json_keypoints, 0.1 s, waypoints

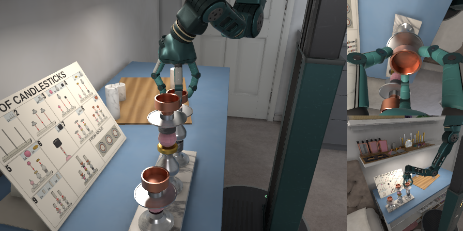R 274 349 990, 0 0 -100, -98 22 0, 55, tips 0 -35 152, 32 18 152, -31 18 152. Base. Camera 112 1040 1285, 21 -87 -45, -97 -24 1
{"arm": {"points": [274.3, 348.7, 1109.9, 311.0, 341.0, 989.9, 237.4, 357.3, 990.0], "thumb": [0.0, -35.3, 152.0], "index": [31.9, 18.4, 151.8], "middle": [-31.1, 17.9, 151.9]}, "base": [0.0, 0.0, 0.000]}

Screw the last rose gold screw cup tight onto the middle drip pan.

{"arm": {"points": [274.3, 350.0, 1110.3, 313.5, 341.0, 990.2, 234.9, 359.7, 990.3], "thumb": [0.0, -37.6, 152.2], "index": [34.6, 20.2, 152.1], "middle": [-33.7, 18.8, 152.2]}, "base": [-0.1, 0.0, 0.000]}
